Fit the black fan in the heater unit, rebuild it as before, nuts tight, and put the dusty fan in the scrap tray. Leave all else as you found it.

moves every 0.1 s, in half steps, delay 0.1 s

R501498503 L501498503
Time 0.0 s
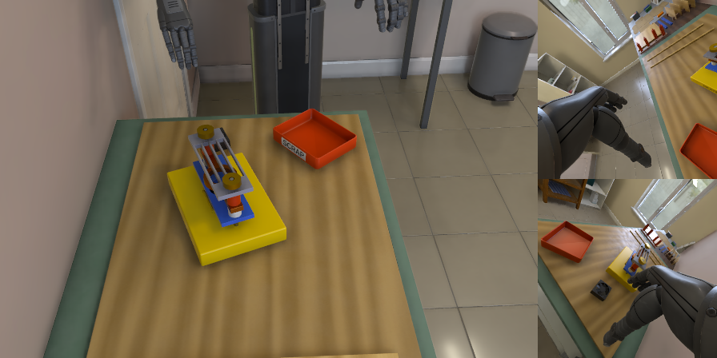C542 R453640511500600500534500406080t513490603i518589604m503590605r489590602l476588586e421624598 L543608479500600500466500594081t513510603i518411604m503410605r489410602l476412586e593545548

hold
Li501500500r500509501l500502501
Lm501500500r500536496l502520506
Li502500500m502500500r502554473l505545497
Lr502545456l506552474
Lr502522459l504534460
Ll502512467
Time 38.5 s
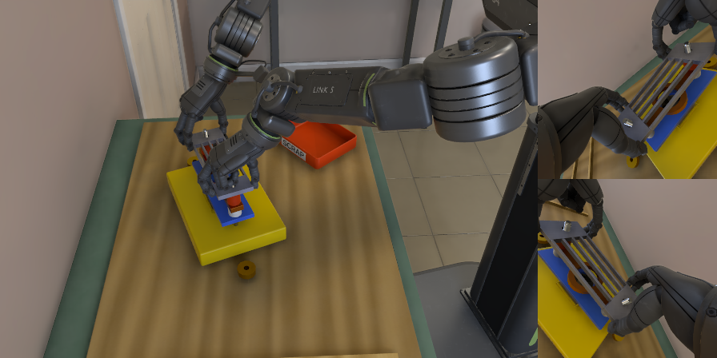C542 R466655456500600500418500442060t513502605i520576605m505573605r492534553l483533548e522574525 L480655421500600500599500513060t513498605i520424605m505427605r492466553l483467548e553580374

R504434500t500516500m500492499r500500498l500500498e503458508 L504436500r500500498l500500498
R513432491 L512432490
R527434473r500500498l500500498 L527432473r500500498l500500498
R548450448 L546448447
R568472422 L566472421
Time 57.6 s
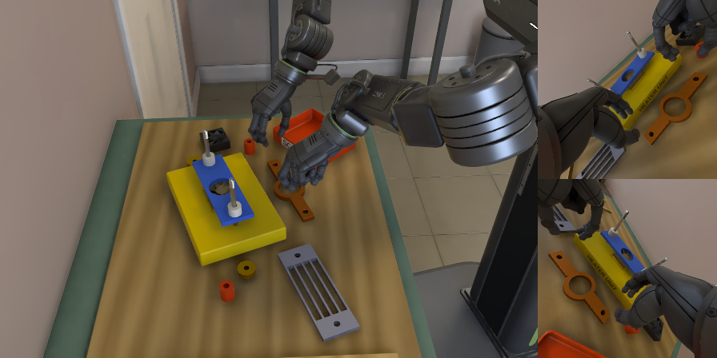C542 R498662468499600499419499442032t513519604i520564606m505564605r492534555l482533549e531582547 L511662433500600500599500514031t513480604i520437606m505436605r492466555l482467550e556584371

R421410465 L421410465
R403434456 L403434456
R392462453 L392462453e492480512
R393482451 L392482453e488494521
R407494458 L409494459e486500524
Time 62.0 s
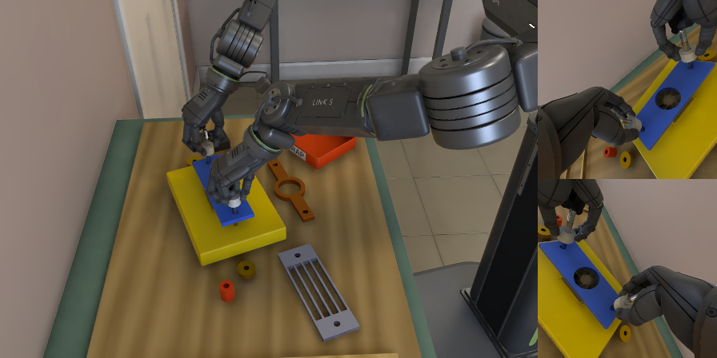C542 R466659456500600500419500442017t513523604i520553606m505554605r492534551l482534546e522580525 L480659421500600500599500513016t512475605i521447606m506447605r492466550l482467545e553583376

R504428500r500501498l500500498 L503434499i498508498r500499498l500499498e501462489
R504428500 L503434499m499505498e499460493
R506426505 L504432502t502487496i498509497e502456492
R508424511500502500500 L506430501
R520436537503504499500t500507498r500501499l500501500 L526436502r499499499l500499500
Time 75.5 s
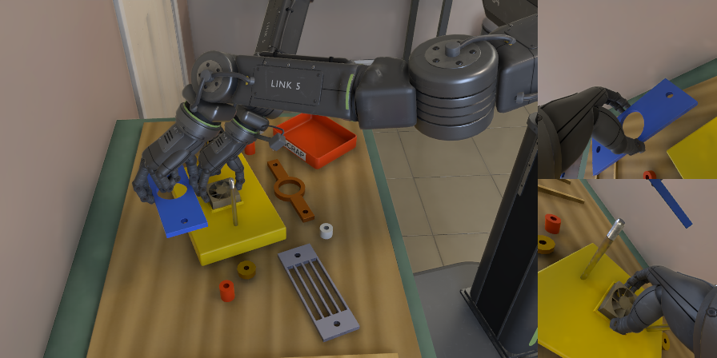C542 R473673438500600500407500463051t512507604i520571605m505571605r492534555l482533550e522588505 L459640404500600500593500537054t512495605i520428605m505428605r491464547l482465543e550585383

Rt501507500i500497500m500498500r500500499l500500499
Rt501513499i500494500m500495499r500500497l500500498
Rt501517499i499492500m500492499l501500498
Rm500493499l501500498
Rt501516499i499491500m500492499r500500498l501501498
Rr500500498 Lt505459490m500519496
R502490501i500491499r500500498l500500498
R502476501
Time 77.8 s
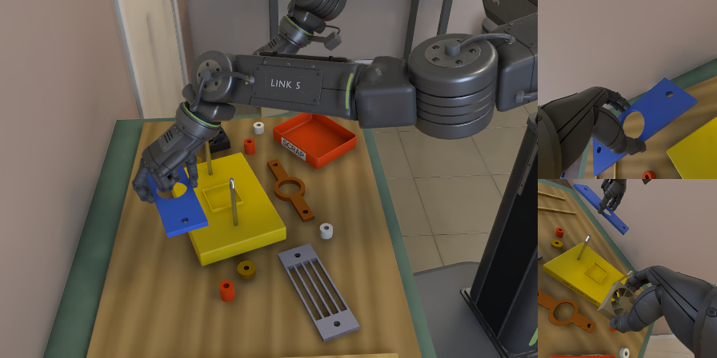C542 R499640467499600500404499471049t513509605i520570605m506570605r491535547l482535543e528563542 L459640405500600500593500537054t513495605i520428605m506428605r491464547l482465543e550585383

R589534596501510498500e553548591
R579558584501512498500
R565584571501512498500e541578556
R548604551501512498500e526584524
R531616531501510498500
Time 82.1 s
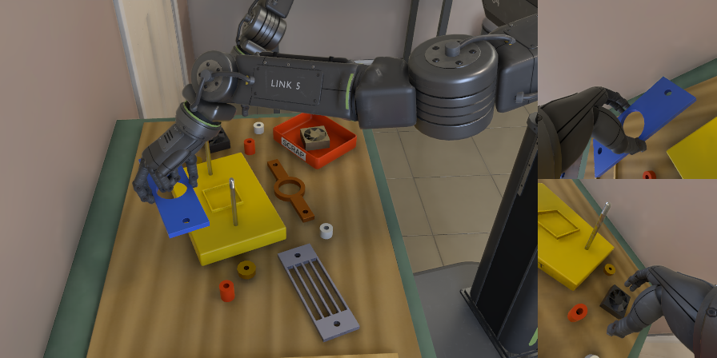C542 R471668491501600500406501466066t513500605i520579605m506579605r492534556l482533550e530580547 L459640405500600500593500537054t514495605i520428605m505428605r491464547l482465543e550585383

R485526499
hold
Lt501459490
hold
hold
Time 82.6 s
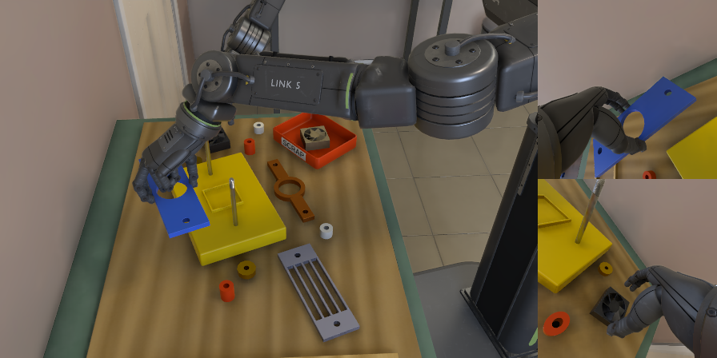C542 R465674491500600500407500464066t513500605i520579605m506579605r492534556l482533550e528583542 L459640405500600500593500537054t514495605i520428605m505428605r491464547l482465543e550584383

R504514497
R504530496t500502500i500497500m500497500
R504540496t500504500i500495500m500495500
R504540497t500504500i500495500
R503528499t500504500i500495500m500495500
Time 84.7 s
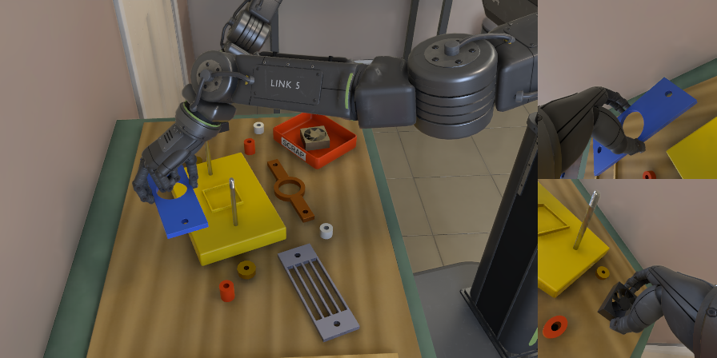C542 R465667490500600500407500464049t512507604i520569605m505569605r492534550l482533545e529581544 L459640405500600500593500537054t512495605i520428605m505428605r491464547l482465543e550584383

R510368462r500501498l500501499
R515382434
R519404409
R523432386
R526458372e465486413
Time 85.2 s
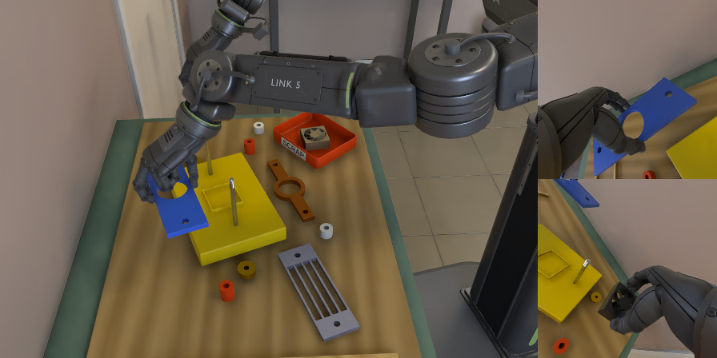C542 R467643479500600500407500463049t512507604i520569605m505569605r492535548l482534543e529568546 L459640405500600500593500537054t512495605i520428605m505428605r491464547l482465543e550585383

R528478364t501516499r499501499l500501499e465494400
R528490360e468504390
R528504362e475512389
R528520368e479524380
R522548393e486538397
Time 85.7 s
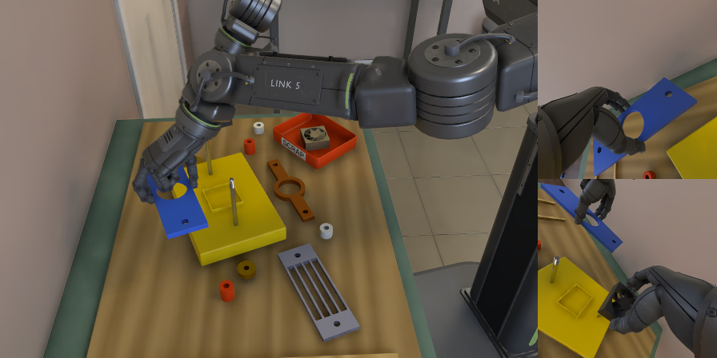C542 R471640451500600501407500463049t512507604i520569605m505569605r491535547l482535543e522567526 L459640404500600500593500537054t512495605i520428605m505428605r491464547l482465543e550584383

R515586429e495562420
R509612464e502578443
R505626489e506586456
R504618500e510582467 Lt505459490
R503598504e512566472
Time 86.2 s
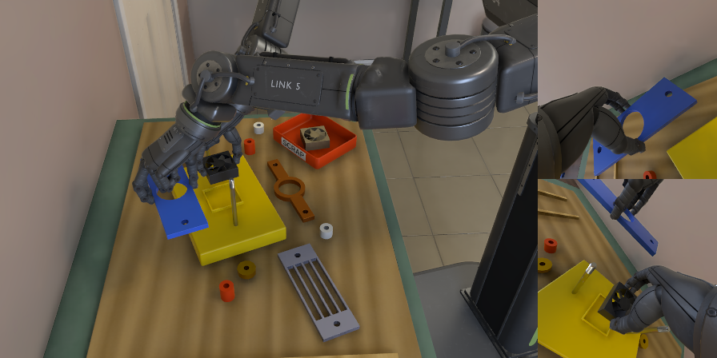C542 R473659438500600501407501463049t512507605i520569605m505569605r491535547l482535543e520579510 L459640404500600500593500537054t512495605i520428605m505428605r491464547l482465543e550585383

R503566504
R503534504
hold
hold
hold
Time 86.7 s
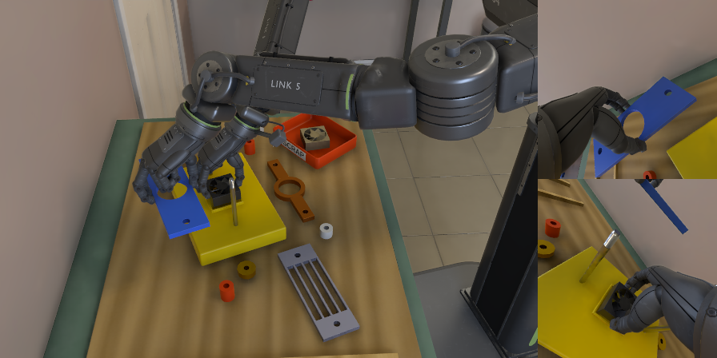C542 R473671438500600500407500463049t512507605i520569605m505569605r491535547l482535543e522587506 L459640404500600500593500537054t514495605i520428605m505428605r491464547l482465543e550585383

hold
Lt502459489
hold
R501498503
hold
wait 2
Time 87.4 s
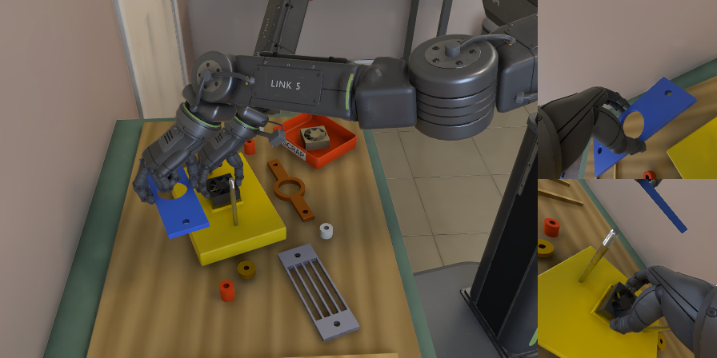C542 R473671438500600500407500463049t512507605i520569605m505569605r491535547l482535543e522588506 L459640404500600500593500537054t513495605i520428605m505428605r491464547l482465543e550585383

R504502500
R504506500
R503510499
R502512501
hold
R504504502
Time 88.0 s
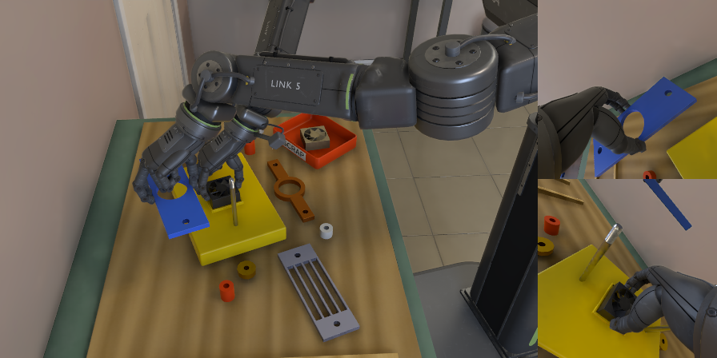C542 R473672438500600500407500463049t512507605i520569605m505569605r491535547l482535543e522589506 L459640404500600500593500537054t513495605i520428605m505428605r491464547l482465543e550585383

hold
hold
hold
Rt501508500i500496500m500496500
Rt499500500i500499500m500499500
Rt500499500i500501500m500501500
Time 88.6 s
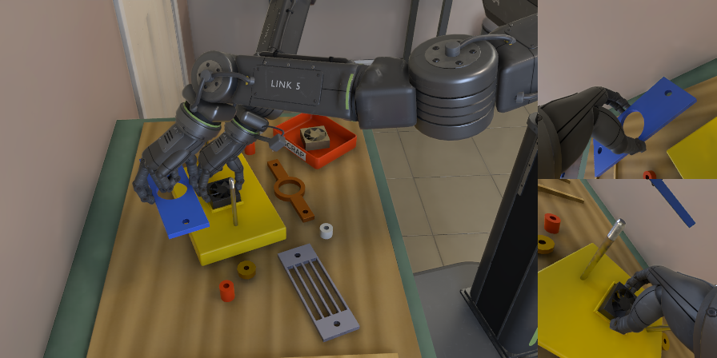C542 R473673438500600500407500463049t512507605i520569605m505569605r491535547l482535543e522589506 L459640404500600500593500537054t513495605i520428605m505428605r491464547l482465543e550585383

R502494501t500499500i500502500m500502500
R504478502500498500500t500498500i500503500m500503500
R504456502t500498500i500503500m500503500 Lt501459490
R504428502t500495500i500506500m500506500r500500502l500499503
R503410499t500497500r500499503e489444517
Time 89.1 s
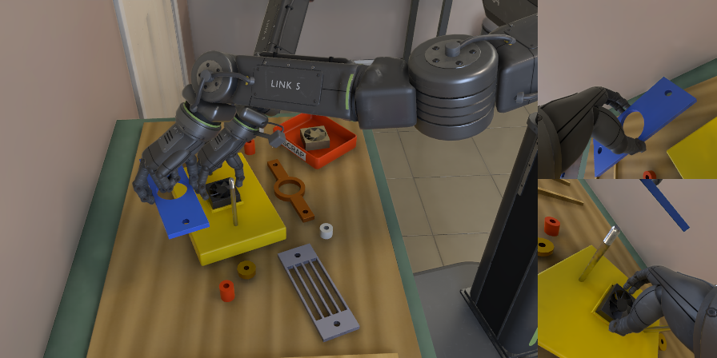C542 R473670438500600500407500463055t512504605i520572605m505572605r491535547l482535543e522588507 L459640404500600500593500537054t513495605i520428605m505428605r491464547l482465543e550585383

R503398499r500499506l501499505e491432518
R501394503500500500500t500503500i500496500m500496500r500499507l501499506e493430519
R490396515t500509500i500490500m500490500
R474406534t500511500i500488500m500488500 Lt505459490
R451432558t500511500i500495500m500495500
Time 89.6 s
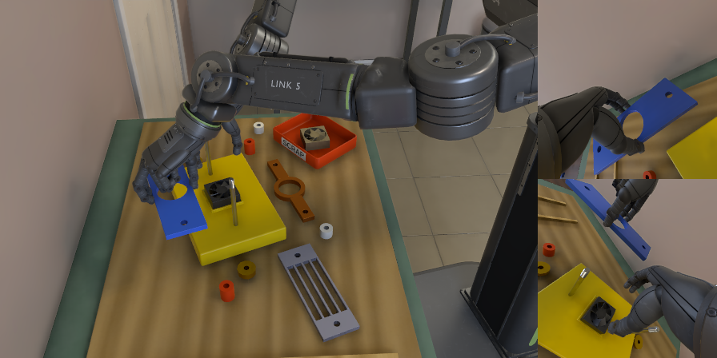C542 R472650439500600500407500463056t512504605i520572605m505573605r491534554l482533550e520574512 L459640404500600500593500537054t511495605i520428605m505428605r491464547l482465543e550585383

R432460578t500503500i500495500m500495500 L504496504
R421482592500502500500t500503500e505498543 L512498521
R416490597t501500500i500499500m500498500e504504538 L521500544
R418492598t501507499i500497500m500496499r500500499l500500499e503508530 L533502572
R423492591t500501500i500499500m500499500r501500500e503512521 L543502597
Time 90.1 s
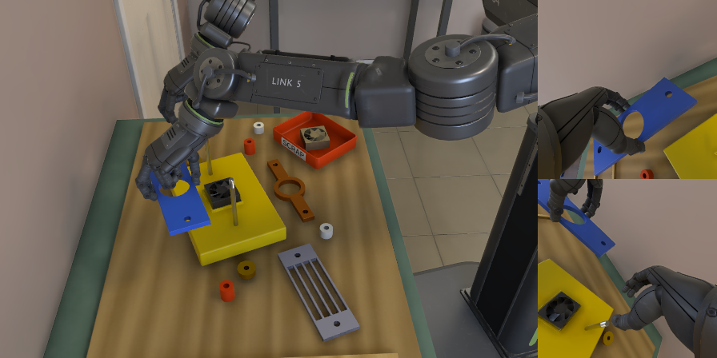C542 R459641455500600500407500463038t512513605i520564605m505564605r491534555l482533550e521570522 L460640407500600500593500537054t512495605i520428605m505428605r491464547l482465543e550585383

R437494576t500506499i500496499m500497499r500500499 L550502614
R454494557t500499500i500501500m500502500r500500501 L554502621
R472496533t500499500 L549506612
Rl500500501 L544514596e489508544
L531524567
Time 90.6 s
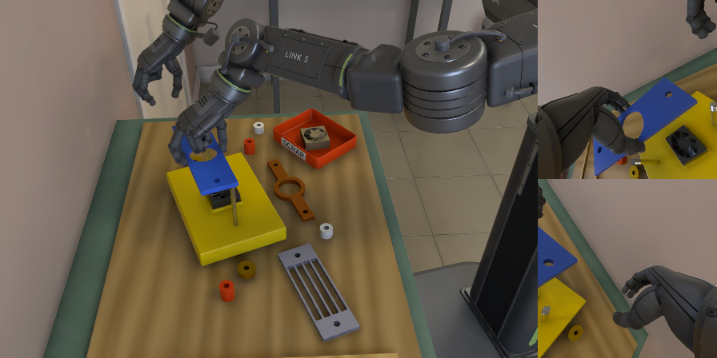C542 R446640470500600500407500463034t513516604i520563605m505563605r492534555l482533550e522572526 L470641430500600500593501537054t512495605i520428605m505428605r491464547l482465543e549586388

L519530538
L511524514
hold
L504504500
hold
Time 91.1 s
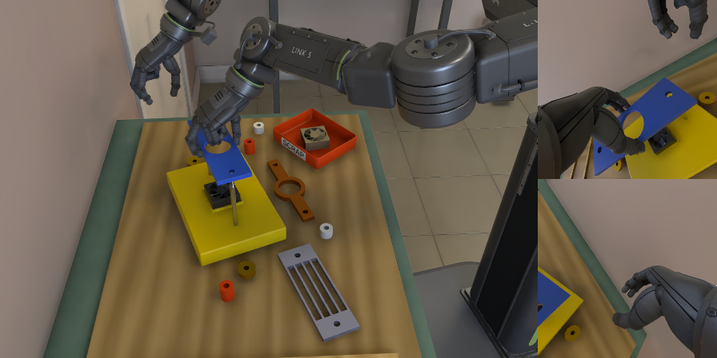C542 R445640471500600500407500463036t513515604i520563605m505564605r491534556l482533550e522572526 L474646439500600500593500537054t512495605i520428605m505428605r491464547l482465543e548588393

Lt505459489
hold
hold
hold
R506498496 L502498496
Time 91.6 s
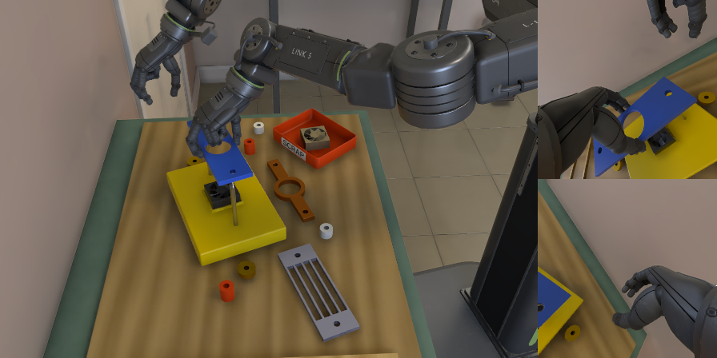C542 R445640471500600500407500463036t513515604i520563605m505564605r491534556l482533550e522572526 L474647439500600500593500537054t513495605i520428605m505428605r491464547l482465543e548588393

hold
hold
L504496497
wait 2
L504498497
hold
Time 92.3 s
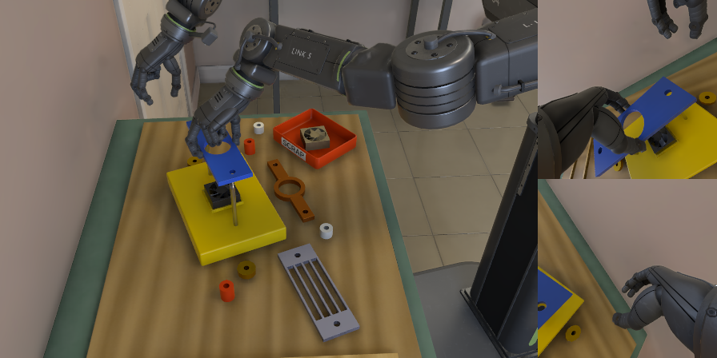C542 R445640470500600500407500463036t513515604i520563605m505564605r491534556l482533550e522572526 L473647438500600500593500537054t513495605i520428605m505428605r491464547l482465543e548588393

L504500497
L501500498500502500500
L501502498
hold
L504502497
L504504497
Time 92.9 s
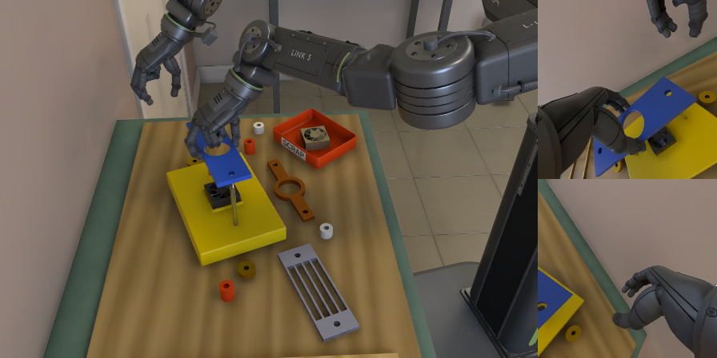C542 R445640470500600500407500463036t513515604i520563605m505564605r491534556l482533550e522572526 L473647438500600500593500536054t513495605i520428605m505428605r491464547l482465543e548589393

L504504497t502459489i499522497
L503506499
L503508499
hold
L503504499
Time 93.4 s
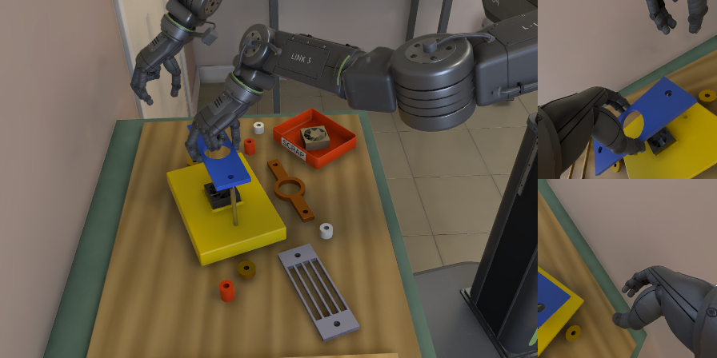C542 R445640470500600500407500463036t513515604i520563605m505564605r491534556l482533550e522572526 L473649438500600500593500536054t512495605i520428605m505428605r491464547l482465543e549589393

hold
hold
hold
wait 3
L503502499
L504506500498498499500
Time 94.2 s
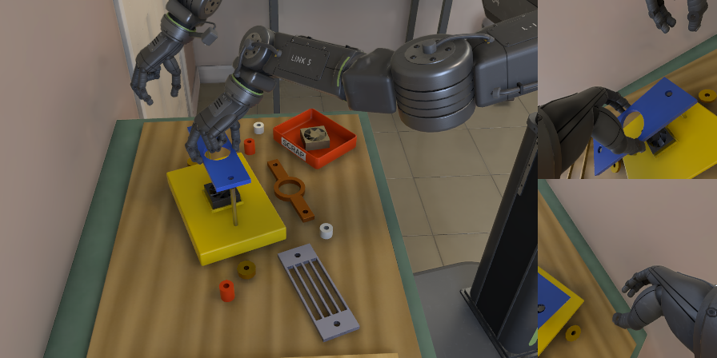C542 R445640470500600500407500463036t513515604i520563605m505564605r491534556l482533550e522572526 L473650438500600500593500536054t512495605i520428605m505428605r491464547l482465543e549590394

L504518500
L504528500
L503536499
L504536497
L504538497
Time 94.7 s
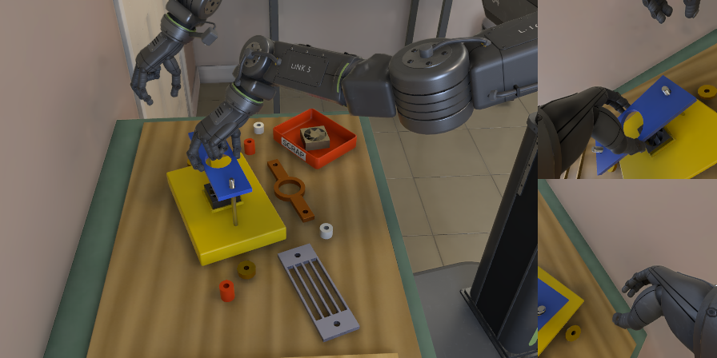C542 R445640470500600500407500463036t513515604i520563605m505564605r491534556l482533550e522572526 L473655439501600499593500537054t512495605i520428605m505428606r491464547l482465543e549592396

L505538498
L503538499
L504538500t505459490m500520495
L503538499
L504538497
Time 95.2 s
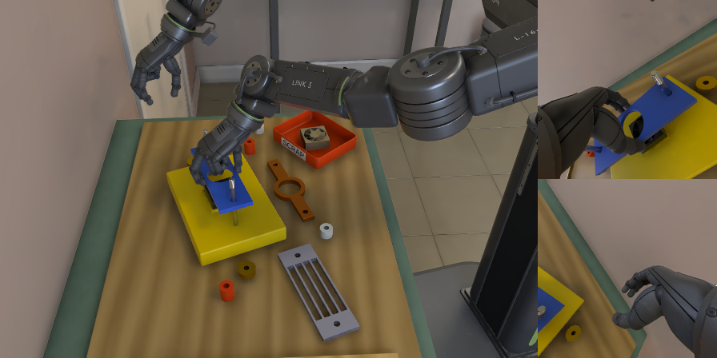C542 R445640470500600500407500463036t513515604i520563605m505564605r491534556l482533550e522572526 L473664439501600499593500537054t513495605i521428605m505428606r491464547l482465543e550597398

L504534497e511532519
L504528497e512530517
L505518498
hold
hold
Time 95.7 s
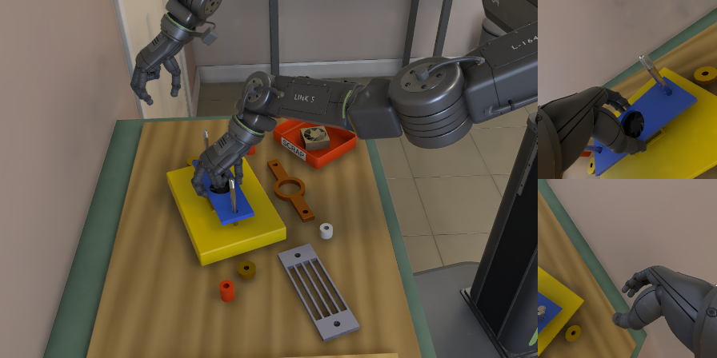C542 R445640470500600500407500463036t513515604i520563605m505564605r491534556l482533550e522572526 L473670438501600499593500537054t513495605i521428605m506428605r491464547l482465543e552602401

L503498499
hold
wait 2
Lt501478497i499511499m499510498
L504496497500498500500t501500500i500501500m500501500
Lt500501500i500499500m500499500
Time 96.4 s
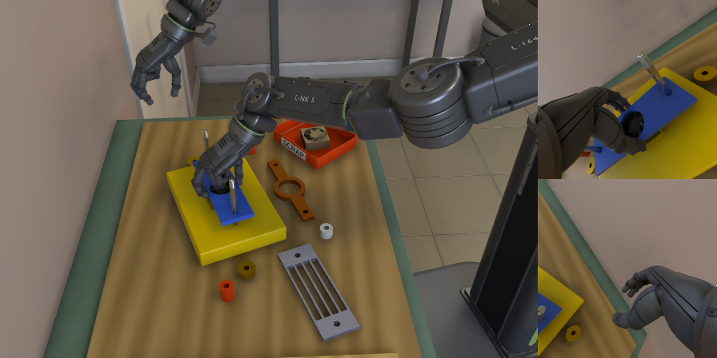C542 R445640470500600500407500463036t513515604i520563605m505564605r491534556l482533550e522572526 L473670438501600499593500537055t513495605i521428605m506428606r491464547l482465543e552603402

Lt500501500i500498500m500499500
Lt500501500i500498500m500498500
R507498499 L503494499t500502500i500497500m500497500
R513502504 L503476499t500508499i500493500m500492500r500502502l500501503
R522508513500502500500 L503454499i499491500m500491500r500502503
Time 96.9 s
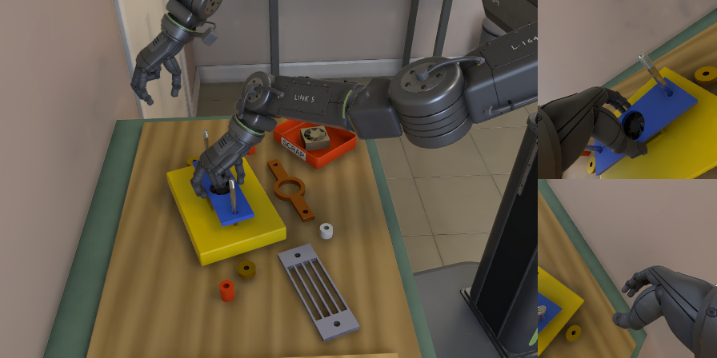C542 R446640470500600500407500463036t513515604i520563605m505564605r491534556l482533550e522572526 L473670438501600499593500537062t513499604i521424605m506424606r491464547l482465543e552603402

R536516522 L504426497t500504500i499494500m500494500r500501505l501502505
R548524533 L505406498i499499500m500499499r500501504l500500503
R561530539500502500500e515496555 L505390498t500498501
R567536545 L513390496t499495500i500503500m500502500r500500504l500501503e487438462
R570536548500502500500 L546410485502504501500t500490500i500508500m500506500r500500503e495428433
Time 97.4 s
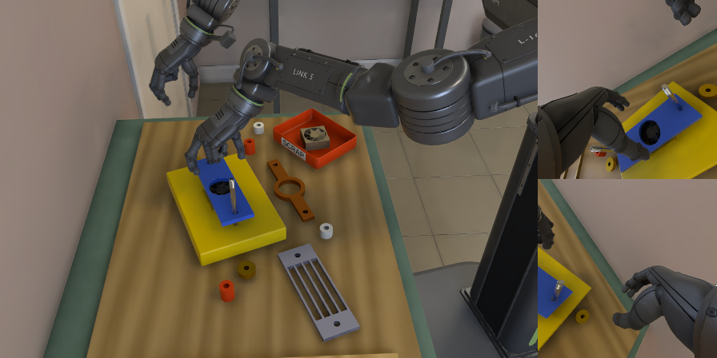C542 R454645476500600500406500465036t513515604i520563605m505564605r491534556l482533550e524572534 L473653438500600499593500538073t513504604i520418605m506418605r491466553l481466548e550597396

R572538549500502500500 L580436473500508500500t500488500i500512500m500512500l501501502e508420408
R572538549500504500500 L614468461500512500500t500488500i500512500m500512500e518412397
R573540547 L628488454501514498500t500489500i500511500m500512500e527410402
R572540549 L636504452502514496500t500495500i500502500m500502500e533426411
R572540549501502498500e532520552 L635514453500514496500t501484497i499507499m499507498r500500498l500500498e542456416
